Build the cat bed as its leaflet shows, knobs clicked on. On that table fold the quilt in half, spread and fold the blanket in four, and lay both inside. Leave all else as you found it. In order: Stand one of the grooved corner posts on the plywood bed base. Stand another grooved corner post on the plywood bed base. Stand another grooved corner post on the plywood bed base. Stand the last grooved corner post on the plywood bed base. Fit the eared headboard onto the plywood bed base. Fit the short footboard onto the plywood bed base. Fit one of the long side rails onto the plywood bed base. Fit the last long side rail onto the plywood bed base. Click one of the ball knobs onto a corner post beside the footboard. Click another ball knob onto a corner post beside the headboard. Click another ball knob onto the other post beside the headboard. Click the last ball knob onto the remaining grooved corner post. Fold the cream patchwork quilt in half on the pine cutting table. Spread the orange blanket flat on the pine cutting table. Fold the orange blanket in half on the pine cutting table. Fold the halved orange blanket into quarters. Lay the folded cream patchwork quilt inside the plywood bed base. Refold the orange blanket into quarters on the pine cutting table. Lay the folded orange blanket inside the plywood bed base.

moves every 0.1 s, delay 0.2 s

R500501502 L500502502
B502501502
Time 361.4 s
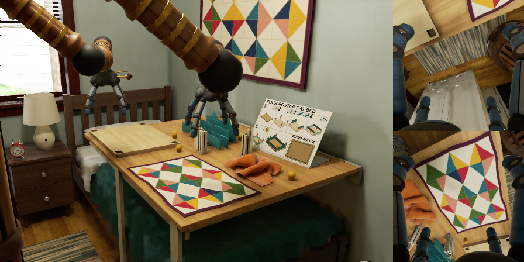C517 R516586558500600500418500557196t500390679i609500679m500609679r391500679e513521457 L398586634500600500582500443195t500610679i610500679m500390679r390500679e410523534

B507502506
R499502503 B513504512
B519506519
B525508525
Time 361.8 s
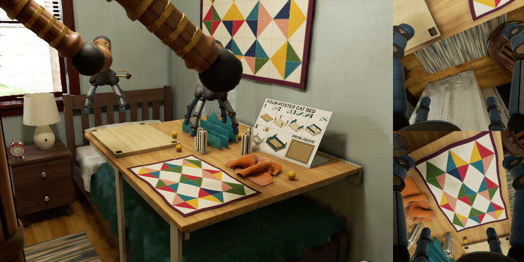C517 R514586563500600501417500556196t500390679i609500679m500609679r391500679e514521463 L395586637500600501583500444195t500610679i610500679m500390679r390500679e410523538

B531511531
B535515537
B538515538
B541513538
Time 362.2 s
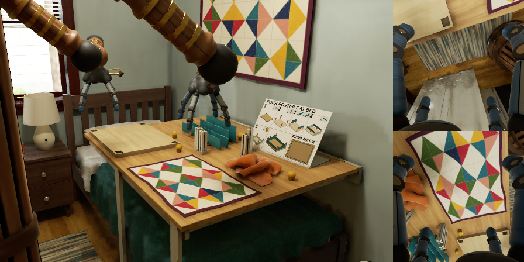C517 R505585589500600501412500548196t500390679i609500679m500609679r391500679e516521490 L380585651500600501588500452195t500610679i610500679m500390679r390500679e405523555

B542513539
B541513540
B540513540
B538512539
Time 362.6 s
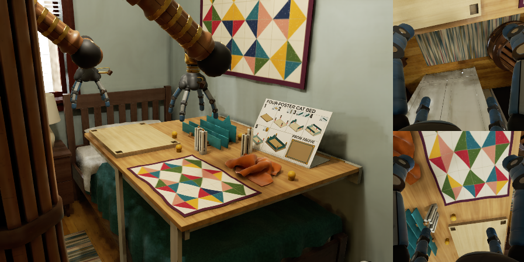C517 R495587625500600500407500537196t500390679i609500679m500609679r391500679e515521527 L363587672500600500593500463195t500610679i610500679m500390679r390500679e398523577

R497501501 B536512537
B533512534
B530510529
B526508524
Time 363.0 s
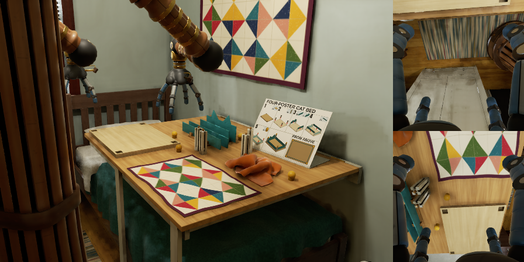C517 R478586654500600500403500526196t500390679i609500679m500609679r391500679e510521559 L341586685500600500597500474195t500610679i610500679m500390679r390500679e388523595

B522508518
B515505511
B506501505
hold
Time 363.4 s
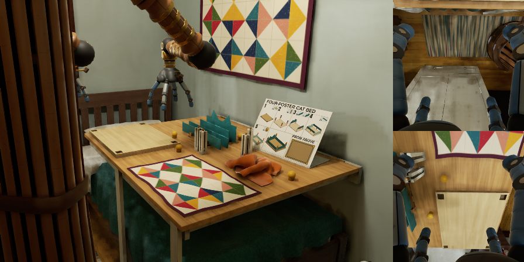C517 R468588672500600499402500520196t500390679i609500679m500609679r391500679e507522573 L330588695500600500598500480195t500610679i610500679m500390679r390500679e383524603

L499497492
hold
hold
hold
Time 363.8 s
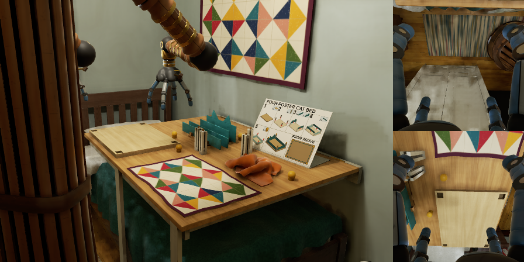C517 R468586669500600501402500520196t500390679i609500679m500609679r391500679e507522573 L330586691500600501598500480195t500610679i610500679m500390679r390500679e383524602

hold
hold
hold
hold
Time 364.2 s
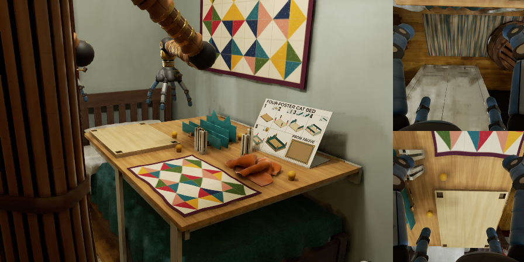C517 R468587671500600500402500520196t500390679i609500679m500609679r391500679e507522574 L330587693500600500598500480195t500610679i610500679m500390679r390500679e383524603

hold
B502501502
B507502507
B513504512
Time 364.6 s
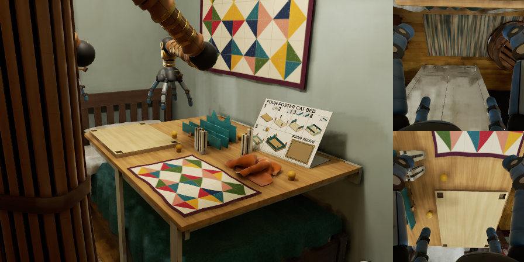C517 R468586670500600500402500520196t500390679i609500679m500609679r391500679e507522574 L330586692500600500598500480195t500610679i610500679m500390679r390500679e383524603

B519506517
B524508522
B529509527
B533511531
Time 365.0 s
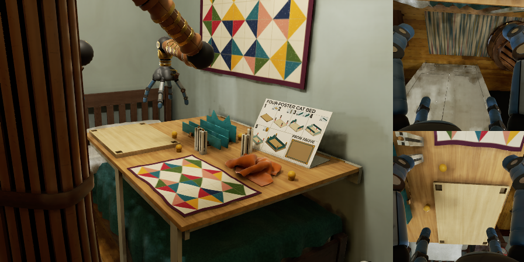C517 R459587684500600500401500515196t500390679i609500679m500609679r391500679e503522589 L320587699500600500599500485195t500610679i610500679m500390679r390500679e377524612

B535513534
B537514536
B540514538
R499500499 B541513539
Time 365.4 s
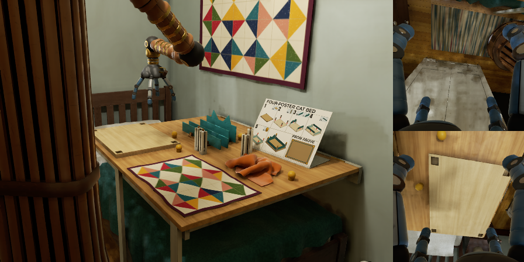C517 R439587707500600500400500505196t500390679i609500679m500609679r391500679e492522617 L299587708500600500600500495195t500610679i610500679m500390679r390500679e365524627

B540513538
B539513537
B538513536
B535512533
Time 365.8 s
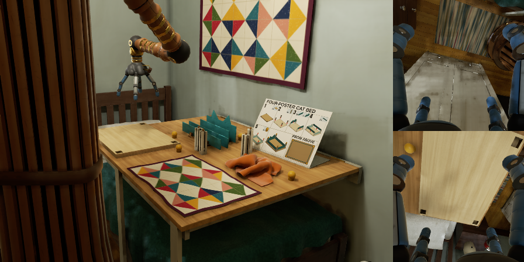C517 R416587729500600500400500494196t500390679i609500679m500609679r391500679e481522642 L277587716500600500600500506195t500610679i610500679m500390679r390500679e353524640

B531510529
B527509526
B522507521
B517505516
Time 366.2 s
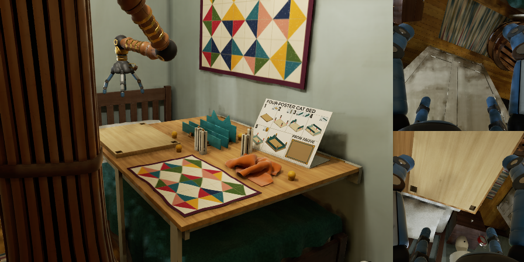C517 R390587749500600500401500483196t500390679i609500679m500609679r391500679e462522672 L253587720500600500599500517195t500610679i610500679m500390679r390500679e335524655

B511503510
B505501505
hold
hold
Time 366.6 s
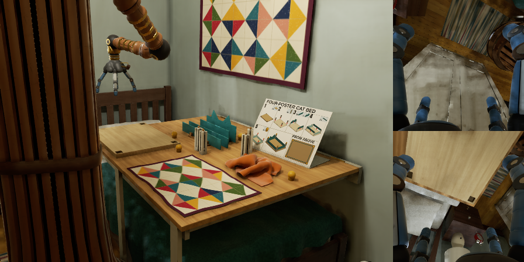C517 R381587755500600500402500480196t500390679i609500679m500609679r391500679e456523681 L245587722500600500598500520195t500610679i610500679m500390679r390500679e330524659

hold
hold
hold
hold
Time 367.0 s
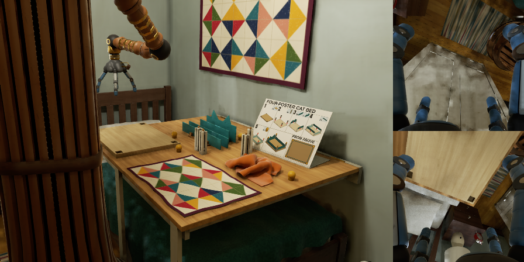C517 R382586755500600500402500480196t500390679i609500679m500609679r391500679e456522681 L246586721500600500598500520195t500610679i610500679m500390679r390500679e330524659

hold
hold
R505500495500502500500
R510501493500505500500
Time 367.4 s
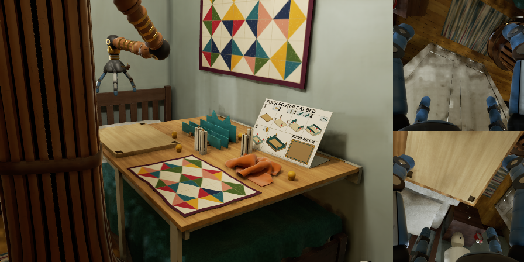C517 R382587755500600500402500480196t500390679i609500679m500609679r391500679e456522681 L246587722500600500598500520195t500610679i610500679m500390679r390500679e330524659

R517503490500509500500
R523504487500512500500
R528504484500514500500
R531505482500515499500
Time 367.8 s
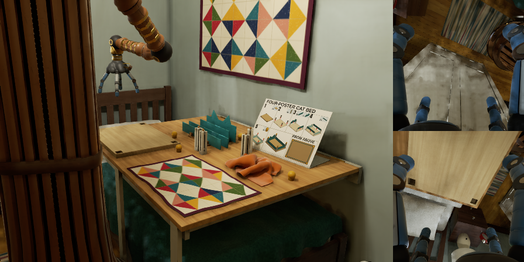C517 R389588751499600500400499493196t500390679i609500679m500609679r391500679e460526674 L246587721500600500598500520195t500610679i610500679m500390679r390500679e330524659

R532505481500516499500
R532505481500516500500
R532505482499516500500
R532505482499516499500e511508476
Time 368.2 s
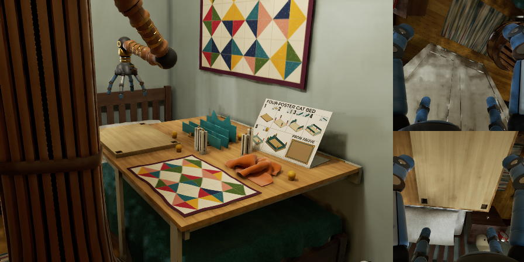C517 R403589743499600501402499517196t500390679i609500679m500609679r391500679e466533659 L246587721500600500598500520195t500610679i610500679m500390679r390500679e330524659

R533505482499516499500e510507476
R532505482499516499500e508508475
R528505483499514499500
R525504485499512499500
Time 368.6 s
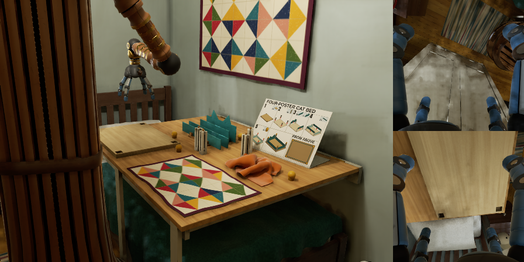C517 R418591735499600501409499541196t500390679i609500679m500609679r391500679e470538645 L246587721500600500598500520195t500610679i610500679m500390679r390500679e330524659

R518503489500509499500
R512502492500506499500
R506501495499503500500
R501501498
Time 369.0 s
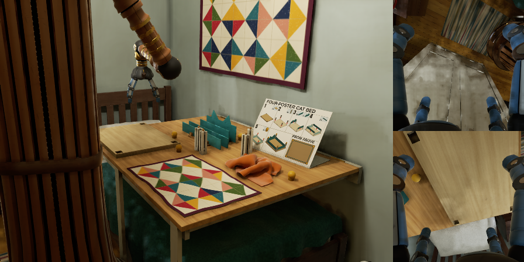C517 R426593730500600501416500554196t500390679i609500679m500609679r391500679e471541637 L246587721500600500598500520195t500610679i610500679m500390679r390500679e330524659

hold
hold
hold
hold
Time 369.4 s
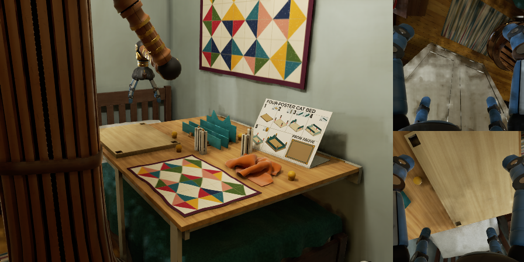C517 R427593730500600500416500555196t500390679i609500679m500609679r391500679e471541637 L246587721500600500598500520195t500610679i610500679m500390679r390500679e330524659

hold
R499500497
hold
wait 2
R505501496500501500500t500505500i495500500m500495500r505500500
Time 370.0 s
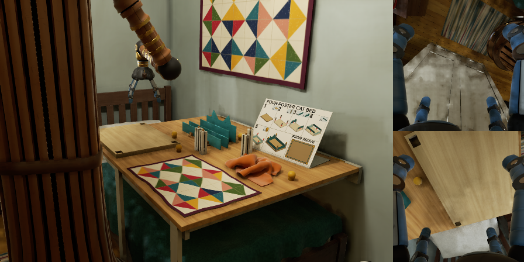C517 R427593730500600500416500555196t500390679i609500679m500609679r391500679e471541636 L246587721500600500598500520195t500610679i610500679m500390679r390500679e330524659

R512502492500503500500t500511500i489500500m500489500r511500500
R519502487501504500500t500511500i489500500m500489500r511500500
R526503484501505499500t500509500i489500500m500489500r511500500e516494484
R532504482500507499500t500506500i489500500m500489500r511500500e534480486
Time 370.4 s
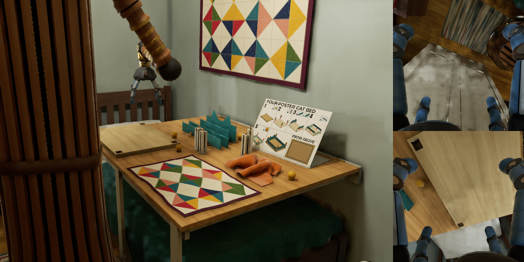C517 R432593727499600500419499558179t500401679i599500679m500599679r401500679e472542631 L246587721500600500598500520195t500610679i610500679m500390679r390500679e330524659

R536505480499508500500t500505500i489500500m500489500r511500500e545470486
R538505479499508500500t500506500i496500500m500496500r504500500e547465486
R538504479499508500500t500507500i496500500m500496500r504500500e546461486
R538504479500508501500t500501500i499500500m500499500r501500500e539463484
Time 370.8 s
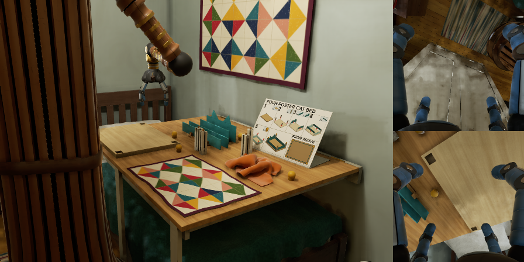C517 R447596718501600501426500567160t500409679i588500679m500588679r412500679e489531622 L246587721500600500598500520195t500610679i610500679m500390679r390500679e330524659

R538504479500508501500t500503500i487500500m500487500r513500500e536463483
R537504478500508500500t500499500i499500500m500499500r501500500e536457487
R537504479499507500500t500502500i498500500m500498500r501500500e534452491
R534504481499507501500t500503500i504500500m500504500r496500500e529454494
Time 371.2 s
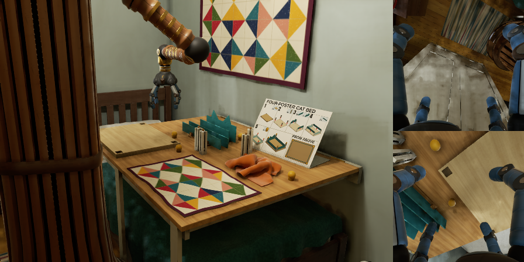C517 R464598709501600501435500576149t500412679i581500679m500581679r420500679e505514614 L246587721500600500598500520195t500610679i610500679m500390679r390500679e329524659

R529503484500506501500e524459496
R521502487500504500500e518466500
R514501491500503500500e512473503
R507500495e506484504
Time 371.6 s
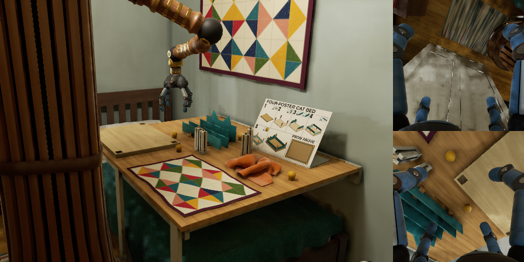C517 R477599702501600500442500581150t500415679i584500679m500584679r416500679e516497610 L246587721500600500598500520195t500610679i610500679m500390679r390500679e329524659

Re502494503
hold
hold
R501501498t500504500i499500500m500499500r501500500e502494505
R502502498t500510500i493500500m500493500r507500500e504489507
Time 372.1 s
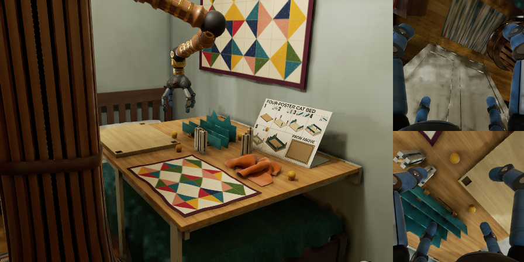C517 R479599701500600500443500582150t500415679i584500679m500584679r416500679e517493611 L246587721500600500598500520195t500610679i610500679m500390679r390500679e329524659

R504503498t500513500i489500500m500489500r511500500e505487508
R505504497i489500500m500489500r511500500e505487507
R506504496i489500500m500489500r511500500e504488505
R507504496t500502500i489500500m500489500r511500500e504487505
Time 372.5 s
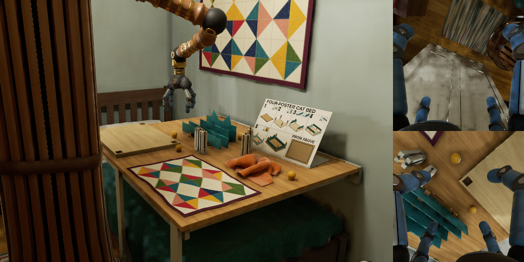C517 R480600701501600500443500582135t500424679i578500679m500578679r422500679e519490612 L246587721500600500598500520195t500610679i610500679m500390679r390500679e329524659

R509504496t500504500i488500500m500488500r512500500e504487506
R508505496t500509500i488500500m500488500r512500500e503489505
R508504496t500512500i488500500m500488500r512500500e502492502
R508504496t500512499i487500499m500487499r513500499
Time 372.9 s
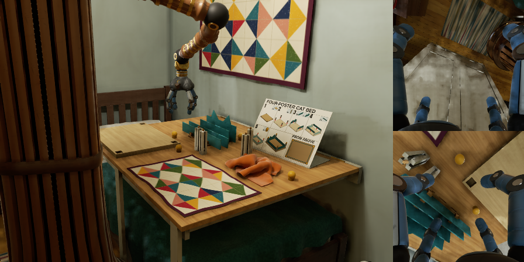C517 R484602699501600500443500582113t500431679i563500679m500563679r437500679e521484614 L246587721500600500598500520195t500610679i610500679m500390679r390500679e329524659

R508505495t500513499i487500499m500487499r513500499
R508505496500499500500t500512500i487500500m500487500r513500500
R508505496t500511500i488500500m500488500r512500500
R508505496500500500500t500511500i488500500m500488500r512500500
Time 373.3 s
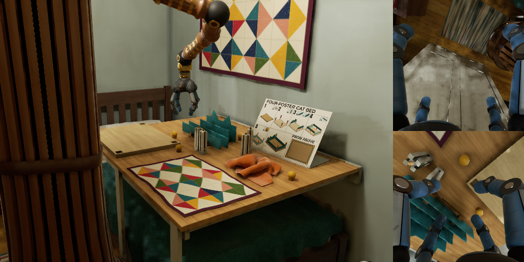C517 R488604698500600500443500582081t500447679i548500679m500548679r452500679e521483613 L246587721500600500598500520195t500610679i610500679m500390679r390500679e329524659

R507505496t500512500i488500500m500488500r512500500
R507504496t500512500i495500500m500495500r505500500
R508504496t500504500
R509505496t500505498i489500496m500489496r511500496
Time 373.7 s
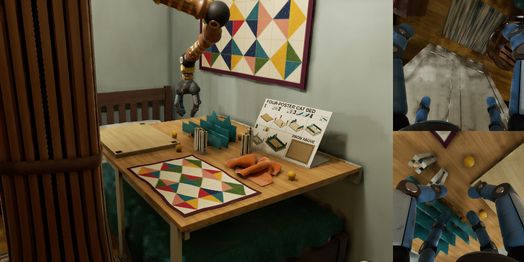C517 R492606696500600500442500582052t500462679i534500679m500534679r466500679e521483611 L246587721500600500598500520195t500610679i610500679m500390679r390500679e329524659

R508505496t500502500i497500500m500497500r503500500
R508505496t500504499i495500498m500495498r505500498
R508505496t500509497i489500495m500489495r511500495
R508505496500499500500t500499501i502500501m500502501r498500501
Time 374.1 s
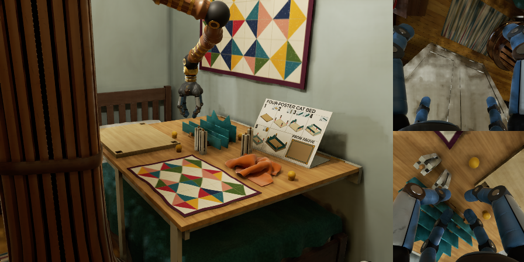C517 R496608695500600500442500582041t500468678i528500678m500528678r472500678e521484610 L246587721500600500598500520195t500610679i610500679m500390679r390500679e329524659

R508505496t500501499i497500499m500497499r503500499
R508505496t500496503i508500504m500508504r492500504
R508504496t500499501
R508504496
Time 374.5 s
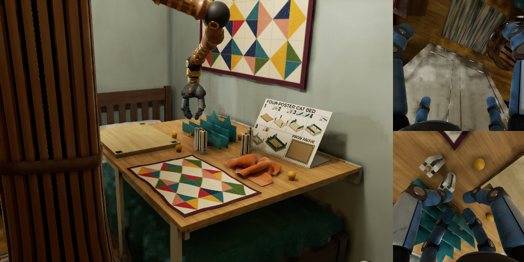C517 R499611694500600500442500581035t500470678i525500677m500525677r475500677e521484609 L246587721500600500598500520195t500610679i610500679m500390679r390500679e329524659

R508505496
R508505497i501500500m500501500r499500500
R507504497
R506503497
